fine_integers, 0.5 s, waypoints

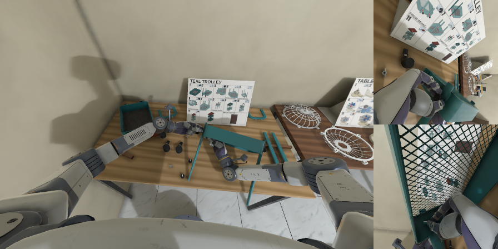R 537 -76 134, 37 81 45, 92 -28 -26, 0, tips 15 39 124, 17 53 126, 6 45 65, -10 42 57, -22 41 52. L 551 -34 149, -30 -95 0, -75 24 61, 14, tips 17 -32 125, 23 -59 125, 6 -62 125, -10 -42 57, -22 -41 51. Base. Head 5 49. Camera 127 7 679, 65 5 -76, 8 -100 0
53742,-7611,13431,-11264,-5093,-15165,0,1480,3885,12402,1667,5251,12594,631,4496,6462,-1013,4228,5728,-2204,4141,5217,55138,-3368,14888,13043,-9077,4739,1352,1680,-3181,12493,2341,-5883,12525,645,-6183,12489,-1012,-4181,5661,-2156,-4121,5135,0,0,0,816,8588

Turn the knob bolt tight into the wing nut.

53756,-7621,13470,-11257,-5078,-15163,0,1789,4628,12192,1760,4393,12305,632,4494,6470,-1023,4226,5726,-2138,4127,5171,55247,-3366,14724,8824,-14342,11175,0,1380,-4581,12093,2237,-5301,12333,642,-5692,12310,-1011,-4281,5561,-2136,-4158,5071,-2,8,1,829,8592
